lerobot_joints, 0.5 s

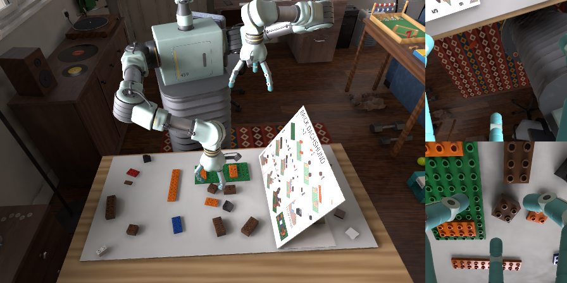R joints 94 13 -111 85 -108 83 -90, 523 -38 64, 0 -1 -100, 72 -69 0, 70, tips 0 -43 146, 37 21 145, -38 22 145. L joints 121 43 -84 124 -99 123 -48, 341 177 353, 0 0 -100, 0 -100 0, 142, tips 0 82 147, 71 -41 147, -71 -41 147. Torso joints 352. Base. Camera 1195 -185 906, -71 16 -68, 27 96 -5
{"right_j1.pos": 93.9, "right_j2.pos": 13.4, "right_j3.pos": -111.2, "right_j4.pos": 85.3, "right_j5.pos": -108.4, "right_j6.pos": 83.3, "right_j7.pos": -89.8, "right_grip.pos": 49, "right_thumb_x.pos": 0.0, "right_thumb_y.pos": -43.0, "right_thumb_z.pos": 145.7, "right_index_x.pos": 36.9, "right_index_y.pos": 21.4, "right_index_z.pos": 145.2, "right_middle_x.pos": -37.6, "right_middle_y.pos": 21.6, "right_middle_z.pos": 145.4, "left_j1.pos": 120.8, "left_j2.pos": 43.0, "left_j3.pos": -83.9, "left_j4.pos": 123.7, "left_j5.pos": -98.6, "left_j6.pos": 122.8, "left_j7.pos": -47.8, "left_grip.pos": 100, "left_thumb_x.pos": 0.0, "left_thumb_y.pos": 82.0, "left_thumb_z.pos": 146.6, "left_index_x.pos": 71.1, "left_index_y.pos": -41.0, "left_index_z.pos": 146.5, "left_middle_x.pos": -71.1, "left_middle_y.pos": -41.0, "left_middle_z.pos": 146.5, "t1.pos": 351.9, "forward.pos": 0.0, "left.pos": 0.0, "turn_left.pos": 0.0}

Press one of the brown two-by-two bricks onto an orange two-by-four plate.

{"right_j1.pos": 91.2, "right_j2.pos": 13.3, "right_j3.pos": -111.9, "right_j4.pos": 84.4, "right_j5.pos": -109.9, "right_j6.pos": 81.0, "right_j7.pos": -89.3, "right_grip.pos": 49, "right_thumb_x.pos": 0.0, "right_thumb_y.pos": -42.4, "right_thumb_z.pos": 145.7, "right_index_x.pos": 37.0, "right_index_y.pos": 21.4, "right_index_z.pos": 145.3, "right_middle_x.pos": -37.5, "right_middle_y.pos": 21.5, "right_middle_z.pos": 145.4, "left_j1.pos": 120.8, "left_j2.pos": 43.0, "left_j3.pos": -83.9, "left_j4.pos": 123.7, "left_j5.pos": -98.6, "left_j6.pos": 122.8, "left_j7.pos": -47.8, "left_grip.pos": 100, "left_thumb_x.pos": 0.0, "left_thumb_y.pos": 82.0, "left_thumb_z.pos": 146.6, "left_index_x.pos": 71.1, "left_index_y.pos": -41.0, "left_index_z.pos": 146.5, "left_middle_x.pos": -71.1, "left_middle_y.pos": -41.0, "left_middle_z.pos": 146.5, "t1.pos": 351.9, "forward.pos": 0.0, "left.pos": 0.0, "turn_left.pos": 0.0}
